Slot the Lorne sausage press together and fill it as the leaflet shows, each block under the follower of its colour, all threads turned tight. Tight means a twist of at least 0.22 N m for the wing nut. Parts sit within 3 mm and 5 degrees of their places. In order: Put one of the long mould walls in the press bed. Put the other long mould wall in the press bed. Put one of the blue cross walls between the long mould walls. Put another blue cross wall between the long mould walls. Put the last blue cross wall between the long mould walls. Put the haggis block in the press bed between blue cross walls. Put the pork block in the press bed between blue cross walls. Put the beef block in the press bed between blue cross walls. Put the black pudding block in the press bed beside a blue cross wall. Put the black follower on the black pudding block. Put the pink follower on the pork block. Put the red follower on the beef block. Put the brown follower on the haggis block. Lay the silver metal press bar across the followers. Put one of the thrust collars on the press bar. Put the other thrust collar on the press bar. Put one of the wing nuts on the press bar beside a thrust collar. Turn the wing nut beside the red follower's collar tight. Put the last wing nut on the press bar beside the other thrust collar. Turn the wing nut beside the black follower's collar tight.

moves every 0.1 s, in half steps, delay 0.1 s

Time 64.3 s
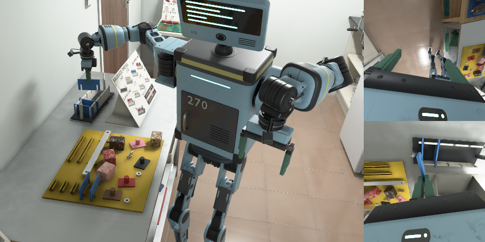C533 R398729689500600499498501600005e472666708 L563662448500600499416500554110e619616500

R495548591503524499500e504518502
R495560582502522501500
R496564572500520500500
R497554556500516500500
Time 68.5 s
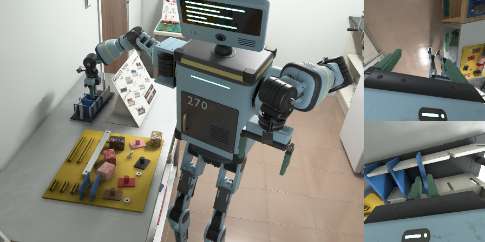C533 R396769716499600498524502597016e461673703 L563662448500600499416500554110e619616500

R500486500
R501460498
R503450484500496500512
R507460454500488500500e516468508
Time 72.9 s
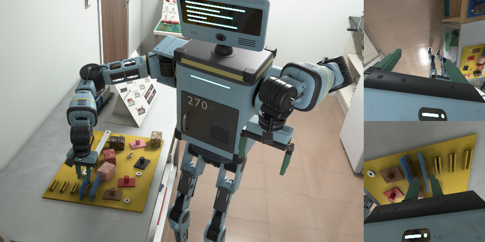C533 R419766541500600500401500515028e418687615 L563662448500600499416500554110e619616500

R500526500
hold
R500502500
R500500500498500499472
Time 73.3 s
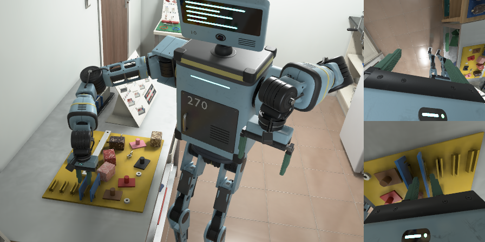C533 R419770541500600500401500515028e419690614 L563662448500600499416500554110e619616500

R500500500
hold
hold
hold
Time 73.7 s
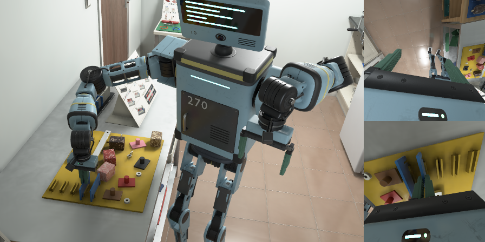C533 R419770541500600499401500515005e419690615 L563662448500600499416500554110e619616500

hold
R500496500
R500474500
R499452502500502500500
R496444522501508498500
R490450548503512499500
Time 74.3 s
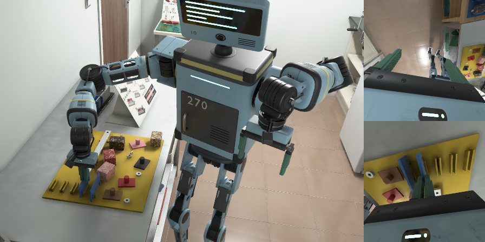C533 R419765541500600499401500515005e418687616 L563662448500600499416500554110e619616500

R484458573500518500500
R482464591500522500500e493470590
R479466597500524500500e500468596
R481466598501526498500
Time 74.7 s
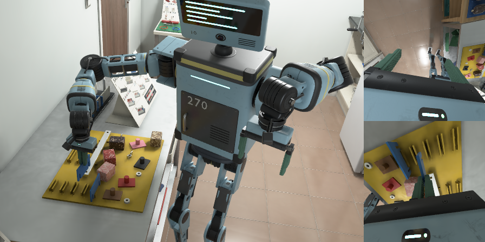C533 R416755556500600499404500528005e416681632 L563662448500600499416500554110e619616500

R481466598501526498500
R480466599502524501500
R480466599502524501500
R479466597501526498500
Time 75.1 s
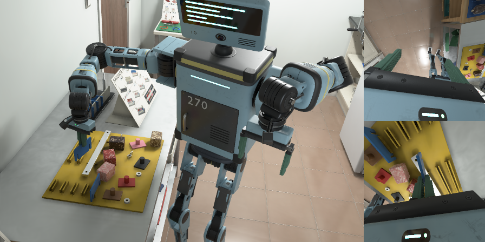C533 R411747578500600499411500546005e419676654 L563662448500600499416500554110e619616500

R479466597501526498500
R480466599502524501500
R481466598502524501500
R481466598500524500500
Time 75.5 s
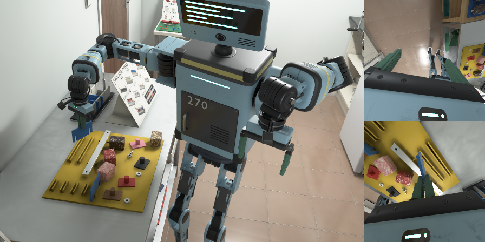C533 R407740600500600499422500562005e428672673 L563662448500600499416500554110e619616500

R478466598500524500500e557492570
R478466598500526500500
R482470600501526498500
R484476601503526499500
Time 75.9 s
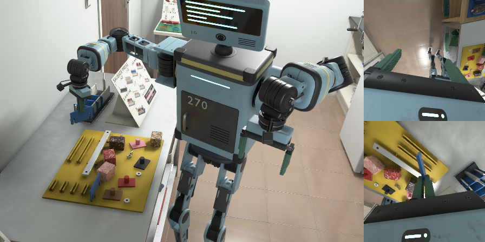C533 R402732622500600499435501576005e441669689 L563661448500600499416500554110e619616500

R485482602502526501500
R489488604502526501500e557498542
R491492605500526500500e556500536
R492498606500526500500e552498530
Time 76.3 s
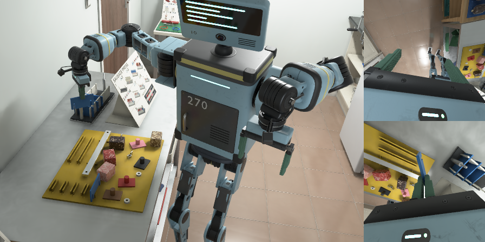C533 R399728645500600500452500587005e453667699 L563662448500600499416500554110e619616500

R494502606503526499500e549496527
R495506605502526501500e545498522
R498512604500526500500e542500519
R501518603500526500500e537502516
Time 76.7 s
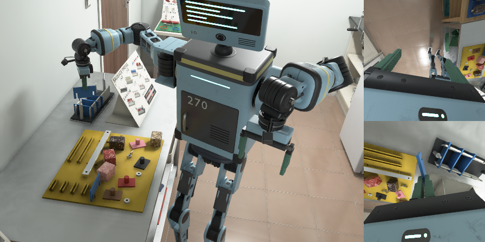C533 R397728668500600500470500595005e465667705 L563661448500600499416500554110e619616500

R503524602502524501500e531506513
R506530601502524501500e528508511
R507534599500524500500e523510507
R505532598500524500500e517514506
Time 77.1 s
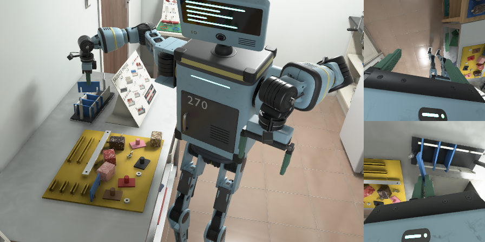C533 R398734691500600500489500599005e472668708 L563662448500600499416500554110e619616500

R507532599502526501500e512516504
R507534599502526501500e505518503
R507534599502524501500e496520498
R505530594502522501500e490520497
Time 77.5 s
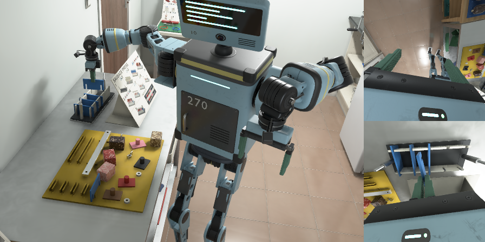C533 R399742713500600500509500600005e475672709 L563662448500600499416500554110e619617500

R505526576503518499500
R503518553500512500500
R500508527502506501500
hold
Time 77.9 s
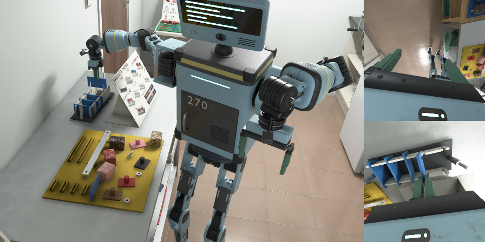C533 R400748730500600500523500597005e472676708 L563661448500600499416500554110e619616500

hold
hold
hold
Re494484499
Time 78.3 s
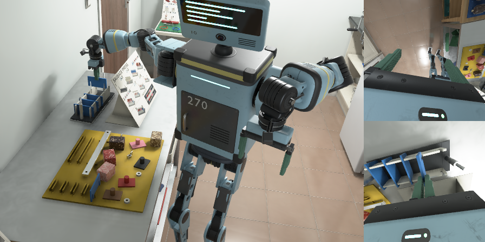C533 R400748731500600501523499597005e472676708 L563662447500600499416500554110e619616500

Re488466496
Re485458495
Re483458494
Re482460491
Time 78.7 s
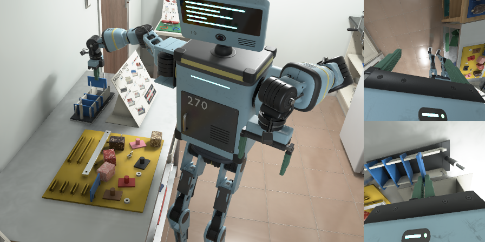C533 R400748731500600501523499597005e470670707 L563662448500600499416500554110e619616500

Re479462488
R500498500e478464487
Re478466487
Re479472488
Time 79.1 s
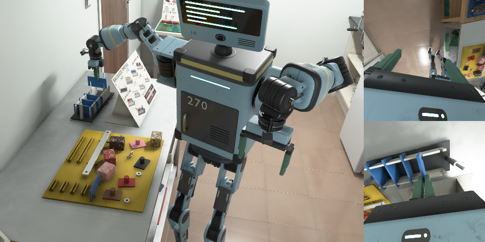C533 R400748731500600500523500597005e465661705 L563662448500600499416500554110e619617500

hold
hold
hold
R498510504497500501500
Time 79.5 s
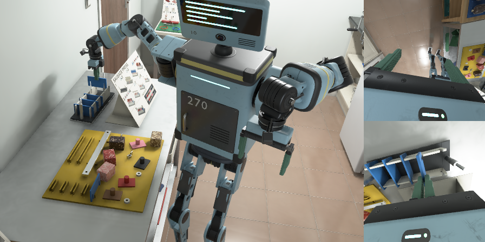C533 R400748731500600500524500597005e463657703 L563662448500600499416500554110e619616500

R498520504495502502500
R499520502
R501518503
R500518500
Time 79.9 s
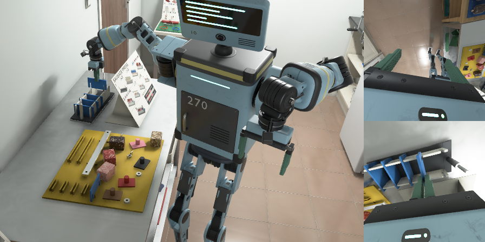C533 R400751731499600498525502597005e462661703 L563662448500600499416500554110e619616500

R500522500
R500534500
R500546500
R500550500
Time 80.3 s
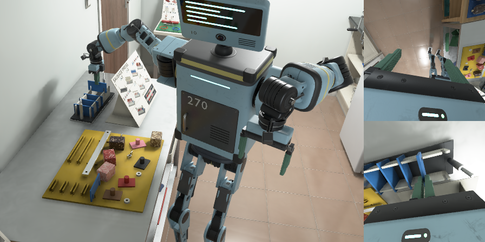C533 R400757731499600498524502597005e461664703 L563662448500600499416500554110e619616500

R500548500
R500538500
R500526500
R500514500
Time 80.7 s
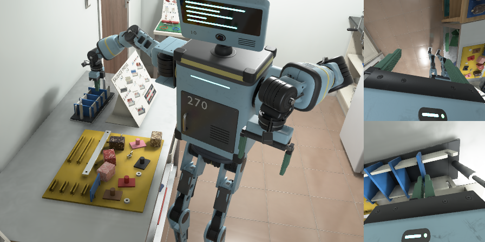C533 R400767731499600498525502597005e458671702 L563662448500600499416500554110e619616500

hold
hold
hold
R500500500498498499511
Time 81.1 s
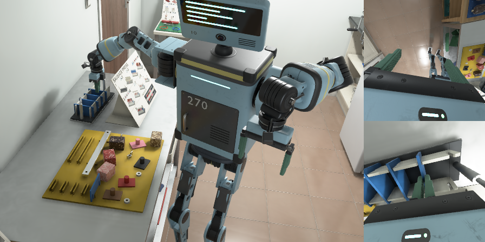C533 R400769731499600498525502597005e458672702 L563662448500600499416500554110e619616500

hold
R500502500500500500500
hold
R503486499
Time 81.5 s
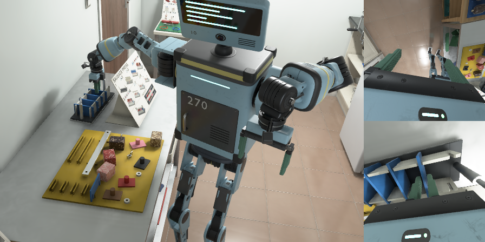C533 R399769731499600498524502597016e458673702 L563662448500600499416500554110e619616500

R501460498
R499450484500496500512
R500462455500490500500
R501480427500484500500
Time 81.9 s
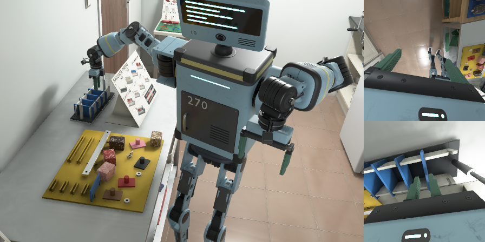C533 R400761728499600498522502598028e460666703 L563661448500600499416500554110e619616500

R500494406500478500500
R498502396500474500500e495470493
R499504394498474499500e491478491
R498502396498476499500e485478486
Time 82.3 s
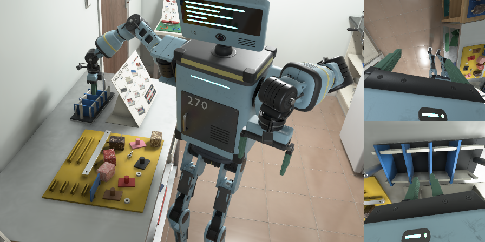C533 R400760707499600498504502600028e460657702 L563662448500600499416501554110e619616500

R499502397500476500500e479482483
R499504393500474500500e476486481
R499504393500474500500e471492481
R502504396500476500500e471496481
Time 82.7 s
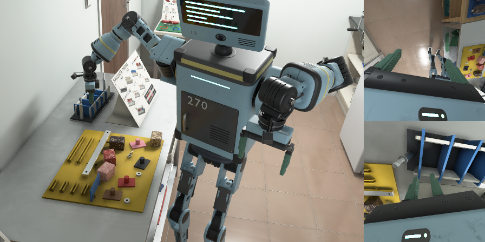C533 R400760684500600499485501599028e456652698 L563662448500600499416501554110e619616500

R508502397498476499500e472500480
R513502397498474499500e472504480
R516502394500474500500e472508480
R518500395500476500500
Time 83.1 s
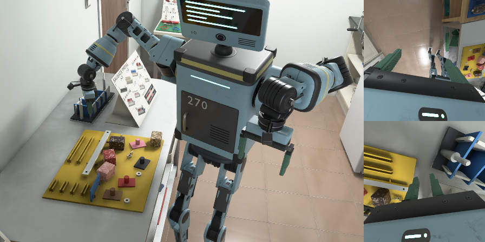C533 R402760661500600498466502594028e449652694 L563662448500600499416501554110e619616500

R522502397500476500500
R520500396500476500500
R520500396500474500500
R522502397500474500500
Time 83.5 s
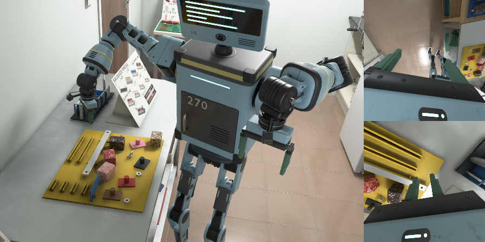C533 R407760638500600499449501586028e442656688 L563661448500600499416501554110e619616500

R522502397500476500500
R522500397498476499500
R522500397498474499500
R522500397500474500500
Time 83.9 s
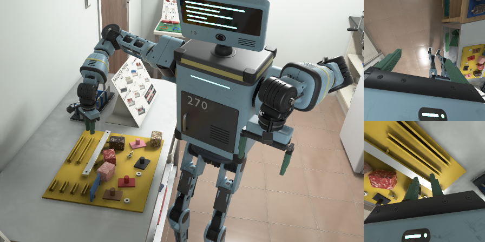C533 R412760615501600499433501574028e433664680 L563662448500600499416501554110e619616500

R522502397500476500500
R522502397500476500500
R522500397500474500500
R523500395500474500500
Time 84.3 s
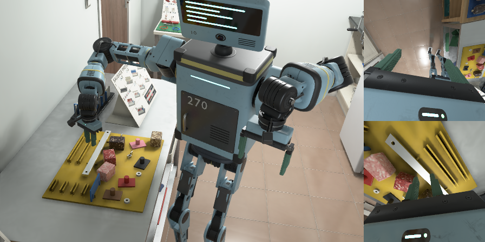C533 R417760592501600499420501560028e425676667 L563662448500600499416501554110e619616500

R520502396500476500500e475544412
R522500397500476500500
R522500397500474500500
R524502398500474500500
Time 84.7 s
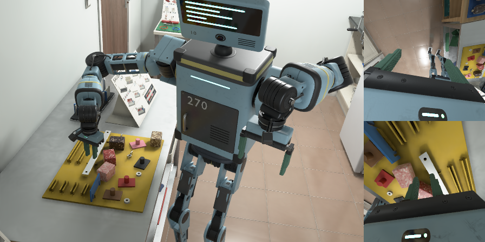C533 R422760569501600500410501543028e419686647 L563662448500600499416501554110e619616500

R522500397499476502500
R522500397499476502500
R524502398500476500500
R519504411500478500500
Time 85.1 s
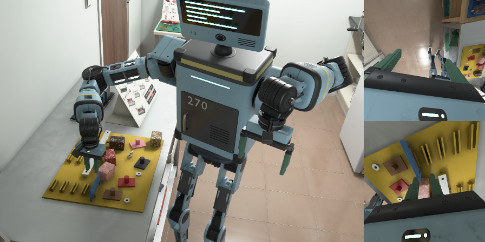C533 R426760547501600500403501525028e419694626 L563661448500600499416501554110e619616500

R514508436500484500500
R508508462499490502500
hold
R501500498
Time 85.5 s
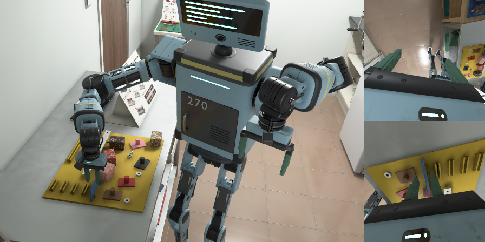C533 R429762534500600500401500514028e422697611 L563662447500600499416500554110e619616500

hold
hold
R500520500499500497500
R499538502
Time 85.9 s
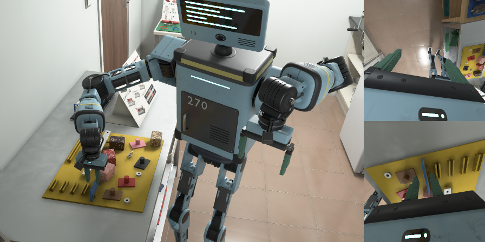C533 R429762534500600500401500514028e422697610 L563662448500600499416500554110e619616500

R499540502
R498532499
R500518500
R500506500
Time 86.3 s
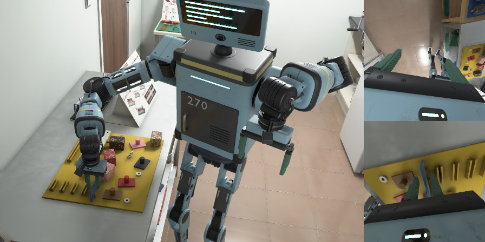C533 R429770534501600500401501514028e423700610 L563662448500600499416500554110e619616500

hold
R500500500500500500472
hold
hold
hold
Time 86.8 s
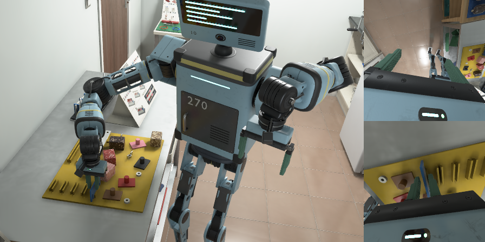C533 R429770534501600500401501514014e423700610 L563662448500600499416500554110e619616500

hold
hold
R500496500
R500474500
R497448501498502499500
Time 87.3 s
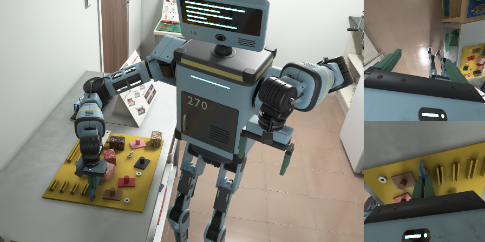C533 R429770534501600500401501514005e423700610 L563662448500600499416500554110e619616500

R491434509500504500500
R482430522500508500500
R472424535500512500500e482458540
R462418546501514498500
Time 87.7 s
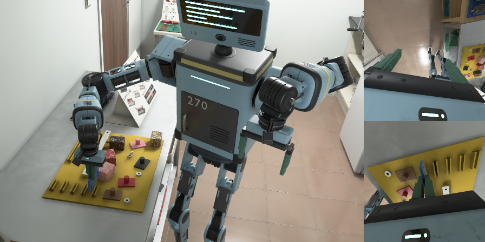C533 R427757537501600499402501518005e420695614 L563662448500600499416500554110e619616500

R457416550501516498500
R460418554503518499500
R460422558502520501500
R461434570500522500500
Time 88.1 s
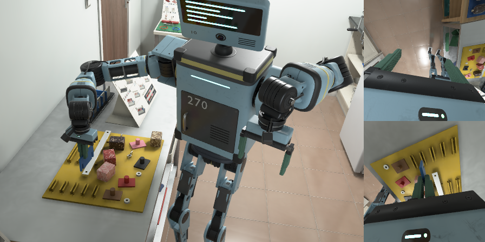C533 R418738548501600499404501530005e417685625 L563662448500600499416500554110e619616500

R463452584500524500500
R466468595500528500500
R473486600502530501500
R475496604502530501500
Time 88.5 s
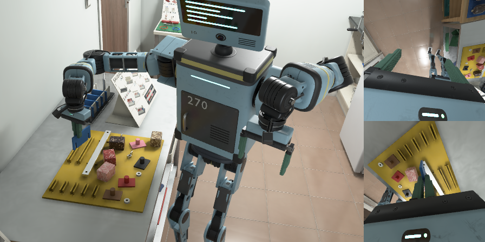C533 R410727566501600498412501547005e417679643 L563662448500600499416500554110e619616500

R477500605501528498500
R477500605501528498500
R477500605500530500500
R477498605500530500500
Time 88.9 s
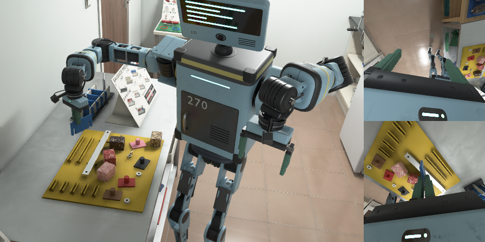C533 R405727589501600499425501566005e423673664 L563662448500600499416500554110e619616500

R477498605500530500500
R475500604502530501500e550472567
R477500605502530501500e550478561
R477498605500530500500
